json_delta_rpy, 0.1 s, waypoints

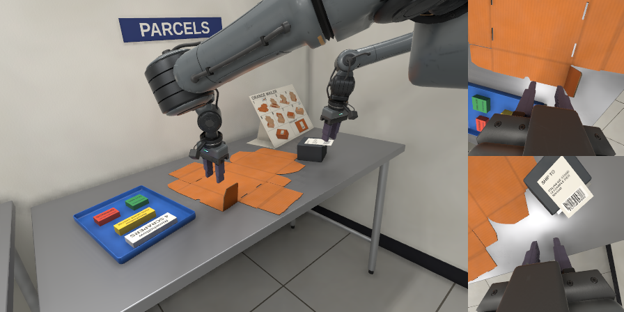R 540 -243 140, 24 -1 -97, -3 -100 0, 30. L 592 247 110, 19 -5 -98, -94 -30 -16, 40. Base. Camera -153 585 490, 81 -46 -36, -52 -85 -9

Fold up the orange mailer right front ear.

{"right": {"position": {"x": -0.3, "y": -0.1, "z": -0.2}, "rotation": {"roll": -0.1, "pitch": -0.2, "yaw": 0.3}}, "left": {"position": {"x": -46.5, "y": -36.2, "z": -1.9}, "rotation": {"roll": -4.7, "pitch": 8.1, "yaw": -0.9}}, "base": {"forward": -0.1, "left": -0.5, "turn_left": 0.0}}
